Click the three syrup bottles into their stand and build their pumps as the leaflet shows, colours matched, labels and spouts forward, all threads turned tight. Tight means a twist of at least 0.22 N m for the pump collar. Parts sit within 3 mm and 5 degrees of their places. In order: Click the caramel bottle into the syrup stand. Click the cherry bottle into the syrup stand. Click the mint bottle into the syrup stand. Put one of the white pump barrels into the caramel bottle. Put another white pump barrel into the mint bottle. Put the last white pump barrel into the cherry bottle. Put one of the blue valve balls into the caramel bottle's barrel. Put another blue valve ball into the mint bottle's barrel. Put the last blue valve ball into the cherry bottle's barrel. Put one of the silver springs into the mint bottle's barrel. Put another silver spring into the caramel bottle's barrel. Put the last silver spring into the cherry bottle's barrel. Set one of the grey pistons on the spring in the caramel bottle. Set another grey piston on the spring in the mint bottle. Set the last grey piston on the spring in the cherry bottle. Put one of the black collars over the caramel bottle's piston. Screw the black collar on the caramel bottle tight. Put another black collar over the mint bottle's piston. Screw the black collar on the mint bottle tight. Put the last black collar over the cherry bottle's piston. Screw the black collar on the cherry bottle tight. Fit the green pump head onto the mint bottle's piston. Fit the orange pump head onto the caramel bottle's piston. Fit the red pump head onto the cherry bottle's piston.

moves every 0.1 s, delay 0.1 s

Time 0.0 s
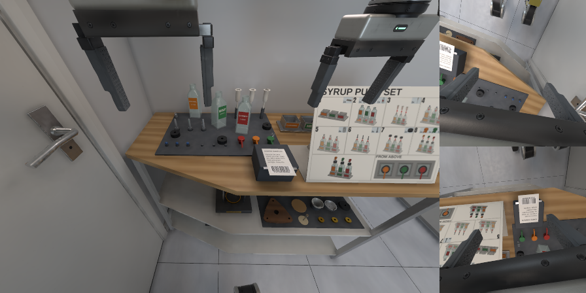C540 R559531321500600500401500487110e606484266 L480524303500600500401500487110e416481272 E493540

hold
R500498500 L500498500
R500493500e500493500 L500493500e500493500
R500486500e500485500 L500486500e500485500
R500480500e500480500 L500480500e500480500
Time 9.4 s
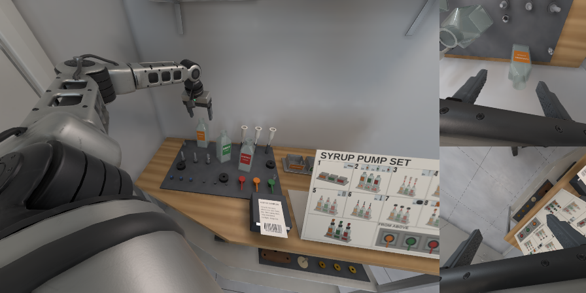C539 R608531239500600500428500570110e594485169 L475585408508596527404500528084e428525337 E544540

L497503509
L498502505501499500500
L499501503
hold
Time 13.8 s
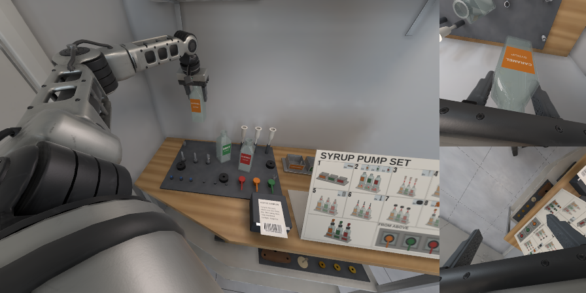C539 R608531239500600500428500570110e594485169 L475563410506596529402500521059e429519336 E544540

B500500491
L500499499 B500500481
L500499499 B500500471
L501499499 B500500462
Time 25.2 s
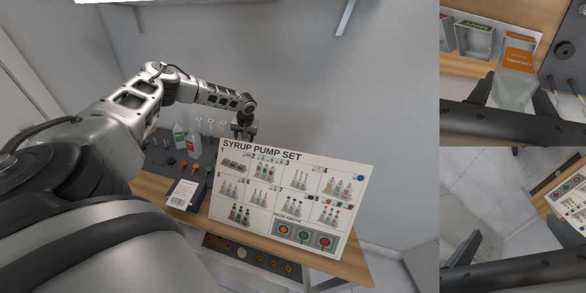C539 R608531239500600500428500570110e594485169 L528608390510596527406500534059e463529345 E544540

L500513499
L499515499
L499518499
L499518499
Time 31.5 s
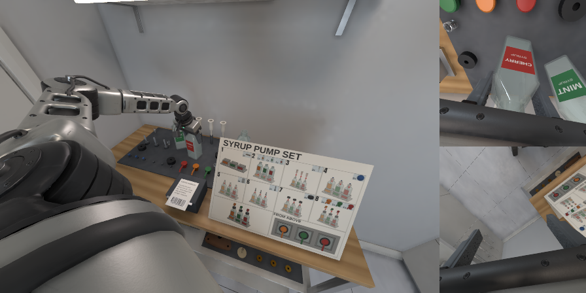C539 R608531239500600500428500570110e594485169 L467609397514596525414500551059e417532330 E544540

L514461496500499500500
L523460494
L531463493500499499500
L536465493500498500500
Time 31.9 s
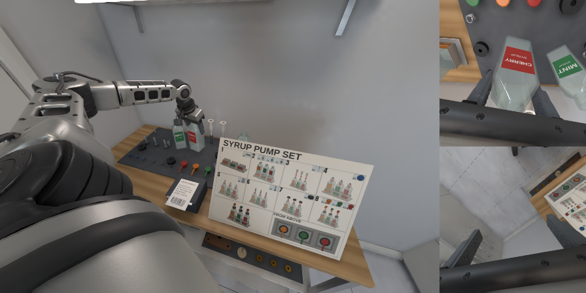C539 R608531239500600500428500570110e594485169 L474594396514596526413500550059e417531330 E544540

L538467492500498500500
L539467491500498500500
L539468491500498500500
L540469491
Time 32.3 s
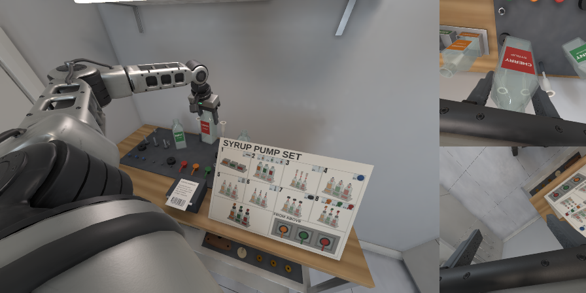C539 R608531239500600500428500570110e594485169 L492577392513596526412500547059e428524336 E544540

L540470491500498499500
L541474490
L543480490500498500500
L546487490500498500500e538485507
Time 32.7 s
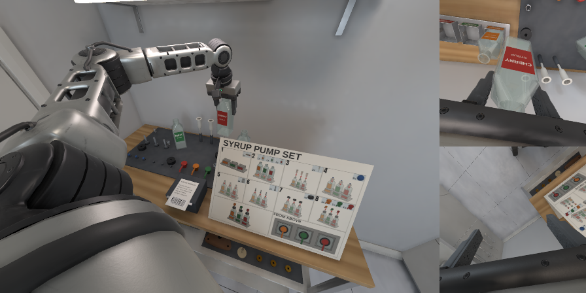C539 R608531239500600500428500570110e594485169 L511565388513596526410500545059e442518341 E544540

L547493490501498500500e540486505
L547498489501498500500
L546504489500498500500
L544512490500498499500
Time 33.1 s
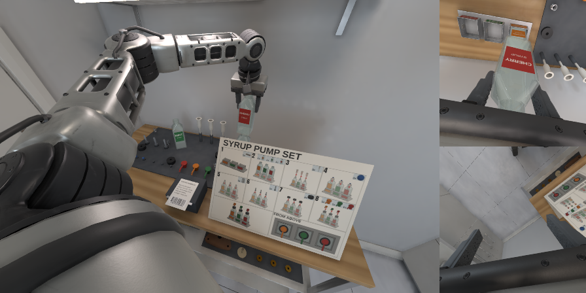C539 R608531239500600500428500570110e594485169 L529563384512596527409499542059e455514342 E544540

L542519491500498499500
L539525491500498500500
L536530491501498500500e535509496
L534534492e535512495
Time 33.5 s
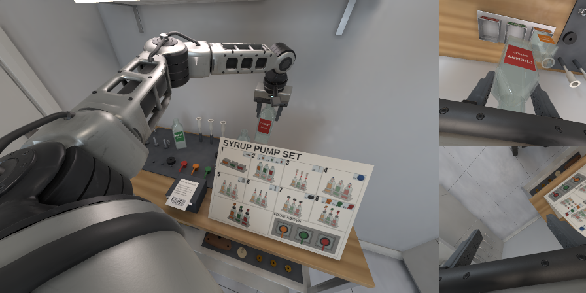C539 R608531239500600500428500570110e594484169 L550573379511596527408500538059e477517342 E544540

L533536492500499499500e536518494
L532536493500498500500e536520490
L529532494500498500500
L520523495
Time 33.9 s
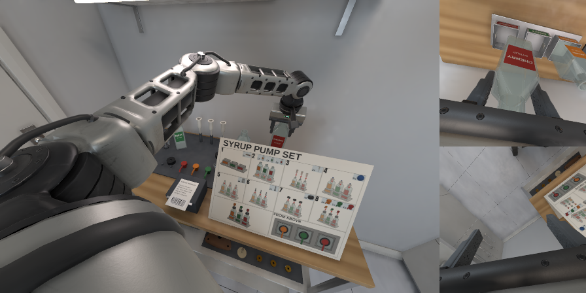C539 R608531239500600500428500570110e594485169 L565589376510596528407499536059e493526337 E544540

L511513497
L505506499
L503503500
hold
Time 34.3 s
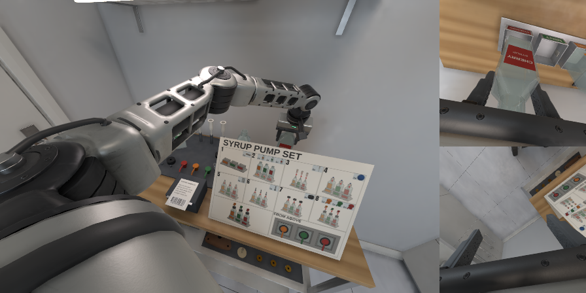C539 R608531239500600500428500570110e594484169 L569595375510596528406500535059e497529336 E544540

hold
hold
L500502500
L500506500
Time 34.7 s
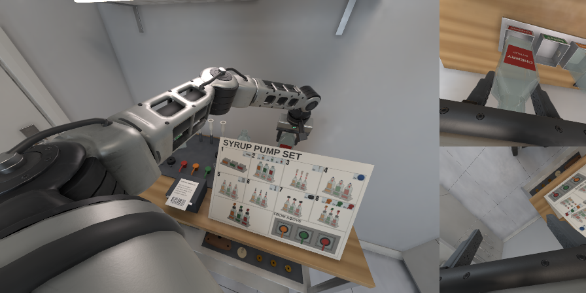C539 R608531239500600500428500570110e594485169 L570595375510596528406500535059e497529336 E544540

L500513499
L500518500500499500500
L499522500
L499523501
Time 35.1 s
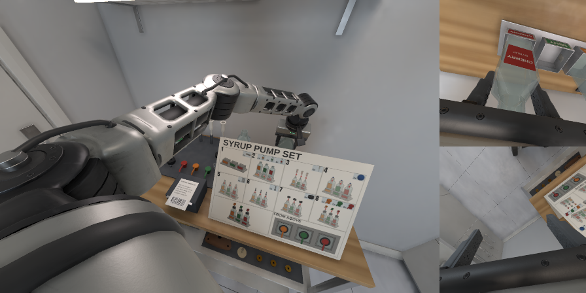C539 R608531240500600500428500570110e593484169 L570603375511596527406501534059e498534335 E544540

L499520500
L499516500
L499516499
L499521499
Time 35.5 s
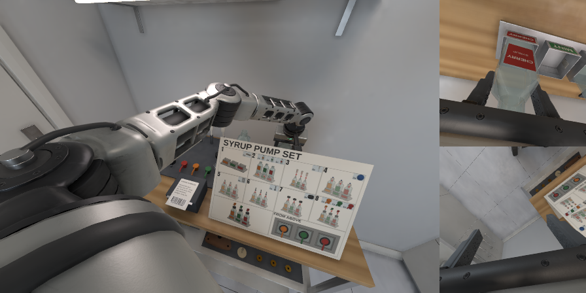C539 R608531240500600500428500570110e594485170 L570608376511595529406501534059e500537335 E544540

L499523497
L499524497
hold
hold
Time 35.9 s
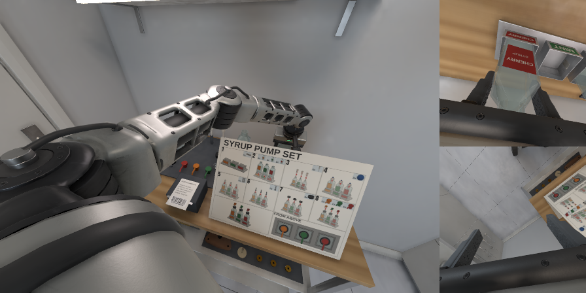C539 R608531240500600500428500570110e594485170 L570610376512595529406501534060e500538335 E544540

L499513498
L499507498e502498498
L499502498
L499498498
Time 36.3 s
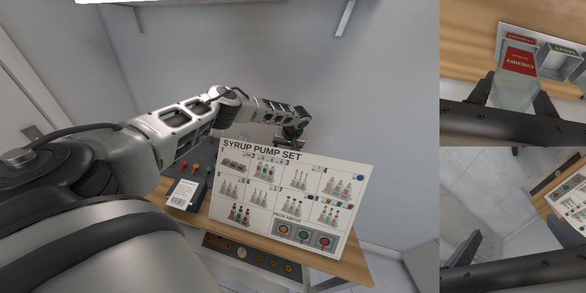C539 R608532240500600500428500570110e594485169 L570611375511595528406501534059e500538334 E544540

L499497498
hold
hold
L500498499500500500500
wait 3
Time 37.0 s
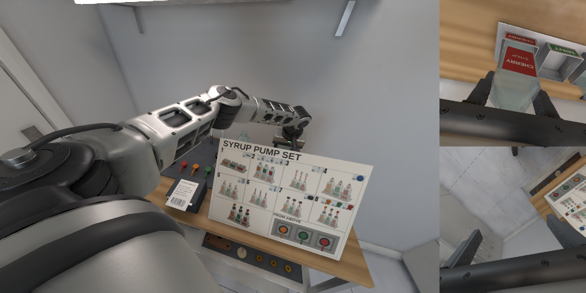C539 R608532239500600500428500570110e594485169 L570611375511595528406501534059e500538334 E544540

L500499500
hold
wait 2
L500500500500500500513
hold
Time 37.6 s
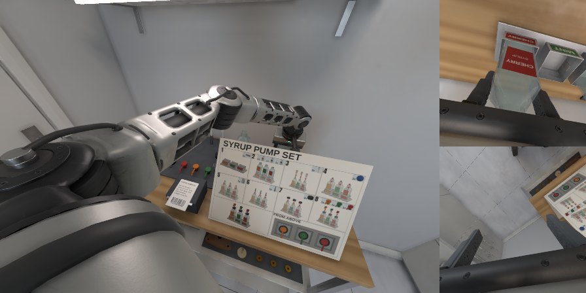C539 R608532239500600500428500570110e594485169 L570611375511595528406501534059e500538334 E544540

hold
hold
L500498499
L499490498500501501500
L499479499
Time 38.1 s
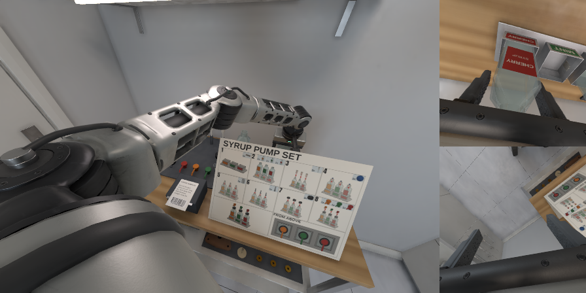C539 R608532239500600500428500570110e594485169 L570610375511596528406500534072e499537334 E544540

L499465500
L497457501
L490459502499499500500
L482466505499497501512e482478507
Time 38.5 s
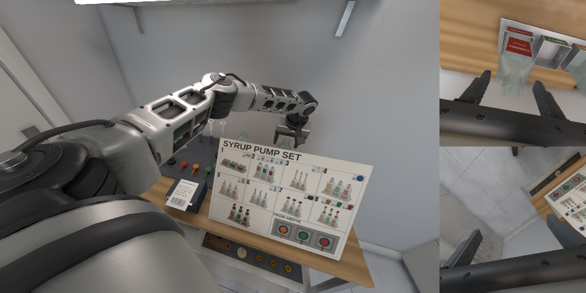C539 R608532239500600500428500570110e594485169 L569597375510595528406500535072e497530336 E544540

L473475509499496501500e476482509
L464484512498495500500e468489512
L456493514498494500500e462492512
L453498515498494501500
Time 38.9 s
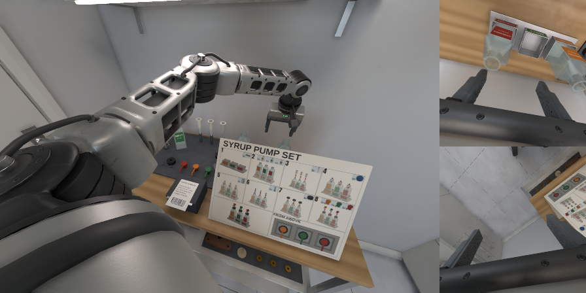C539 R608532240500600500428500570110e594485169 L557585379508596527404500529084e485523341 E544540

L452501515498494501500
L451502515498494501500
L451502515498493500500
L451501516499493500500e464499501
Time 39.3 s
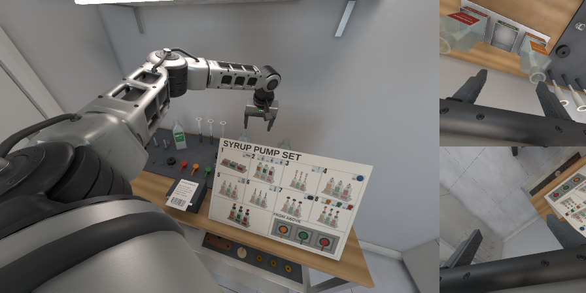C539 R608532239500600500428500570110e594485169 L533585386505597524402500519084e463522344 E544540

L451500516499494501500
L451501515498494501500
L451501515498494500500
L451501515498494500500
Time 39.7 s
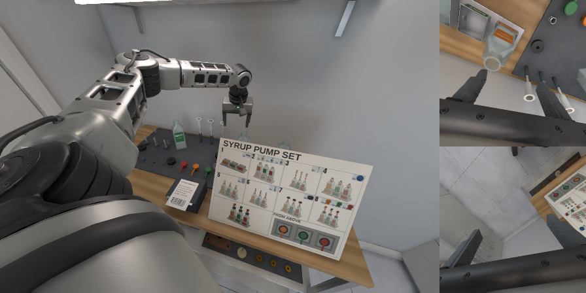C539 R608532239500600500428500570110e594485169 L514585392502597523401500510084e451523344 E544540

L451501515498493501500
L452501515498493501500
L452501516499494500500e476503492
L451501516499494500500e479500492
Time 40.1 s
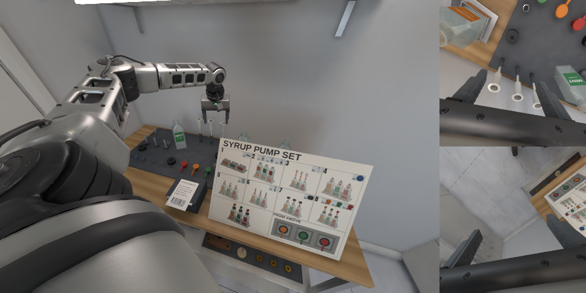C539 R608532239500600500428500570110e594485169 L489585399500598520400500499084e435525340 E544540

L451501515498493500500
L451501515498493500500
L451502515499494500500
L452501515499494500500
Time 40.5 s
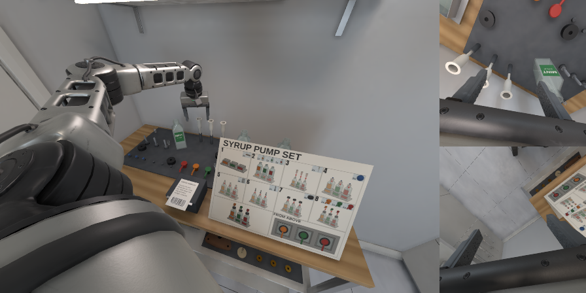C539 R608531239500600500428500570110e594485169 L467586406499598517401501489084e427527336 E544540

L453501515498494501500
L457501514498494501500
L470500510499496500500
L483500505500498500500
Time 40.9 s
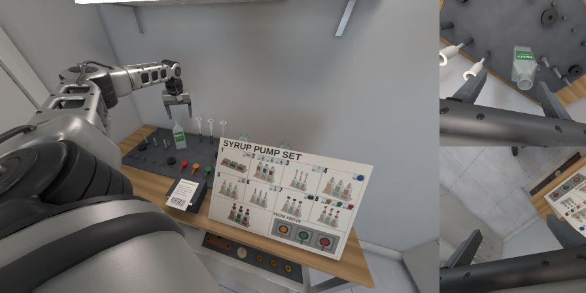C539 R608531239500600500428500570110e594485169 L448586412497599515402500480084e427528336 E544540

L491500502
L495500502500499500500
L498500501500499500500
hold
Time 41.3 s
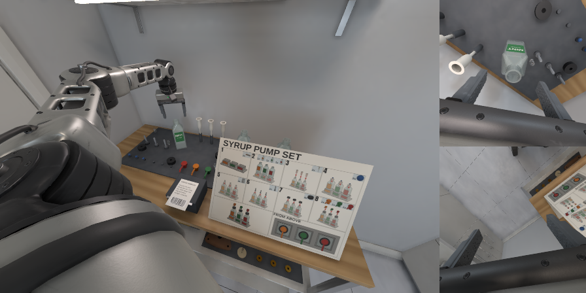C539 R608531239500600500428500570110e594485169 L444586413497599514402500479084e427528336 E544540

L500500500
hold
hold
L500507501500498500500
L500515502500496500500
